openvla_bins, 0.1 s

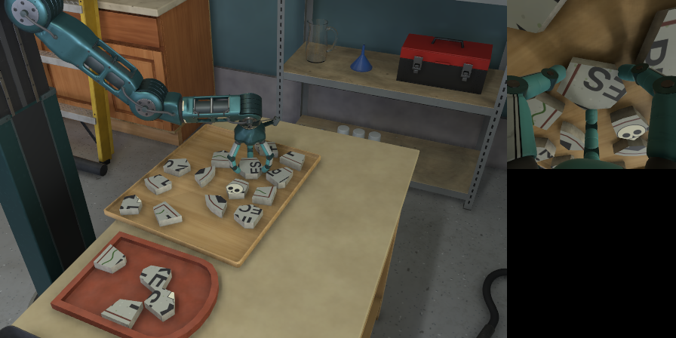R -8 -16 1498, 2 81 59, 4 59 -81, 73, tips 0 -44 152, 39 23 152, -39 22 152. Base. Camera 899, -2 -81 -59

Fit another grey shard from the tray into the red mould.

128 118 119 128 128 128 101 128 128 128 128 128 128 128 128 128 128 128 128
